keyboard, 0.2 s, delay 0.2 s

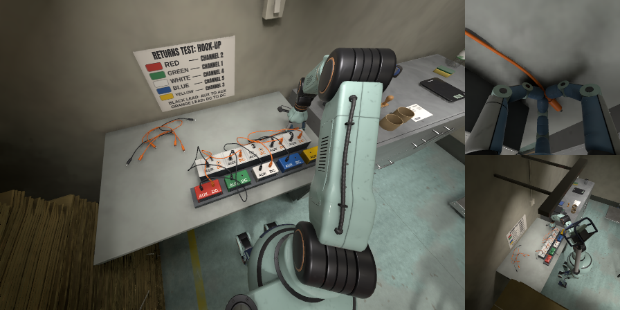R 322 645 561, 3 100 -7, 84 1 54, 4, tips 0 -6 132, 12 8 131, -8 5 132. Base. Camera 1503, 0 85 53, 100 0 0

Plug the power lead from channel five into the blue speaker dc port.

> r3 x1 thumb 0 2 0
